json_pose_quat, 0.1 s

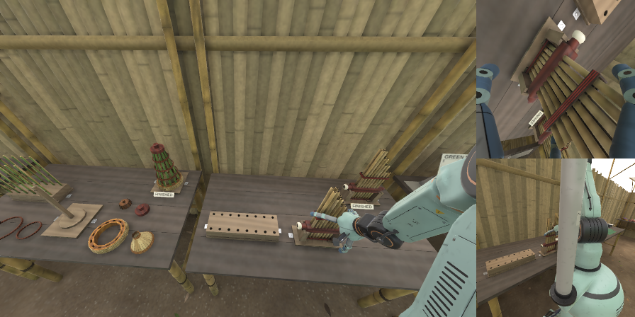R 410 -172 199, 50 6 -87, 86 12 50, 142, tips 0 -95 138, 82 48 138, -83 47 138. Base. Head 3 40. Camera 55 215 845, 76 4 -64, 5 -100 0
{"arm": {"position": [0.410, -0.172, 0.199], "rotation": [0.173, 0.635, 0.728, 0.193], "gripper": 0.142, "thumb": [0.000, -0.095, 0.138], "index": [0.082, 0.048, 0.138], "middle": [-0.083, 0.047, 0.138]}, "base": [0.000, 0.000, 0.000], "head": [0.053, 0.699]}

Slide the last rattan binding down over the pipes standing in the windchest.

{"arm": {"position": [0.399, -0.171, 0.206], "thumb": [0.000, -0.096, 0.138], "index": [0.083, 0.048, 0.137], "middle": [-0.083, 0.048, 0.138]}, "head": [0.055, 0.697]}
